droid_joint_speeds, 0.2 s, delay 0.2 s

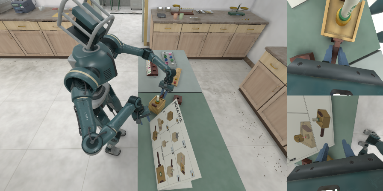R joints 58 58 -72 129 -125 84 135, 400 -207 108, 31 2 -95, -87 -40 -30, 44. L joints 67 26 -75 76 -93 82 -70, 501 80 72, -15 -30 -94, -90 44 0, 18. Torso joints 462. Base. Camera 456 -687 894, -10 67 -74, 98 17 2

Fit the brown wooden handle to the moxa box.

[0.00, 0.00, 0.00, -0.01, 0.00, 0.00, 0.00, 0.60, -0.02, -0.02, -0.01, -0.04, -0.01, -0.02, -0.02, 0.91, -0.001, 0.000, 0.000, 0.00]
